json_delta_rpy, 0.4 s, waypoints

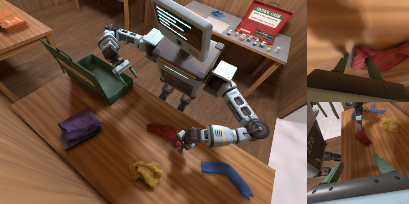R 346 -212 249, 0 77 -64, 100 -2 -3, 90. L 411 251 21, -6 -18 -98, -27 -95 19, 53. Base. Camera 846 219 941, -53 -26 -81, -57 81 11

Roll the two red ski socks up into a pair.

{"right": {"position": {"x": -0.4, "y": -0.1, "z": -0.2}}, "left": {"position": {"x": 0.0, "y": 0.0, "z": -4.0}}, "base": {"forward": -0.1, "left": 0.1, "turn_left": 0.0}}
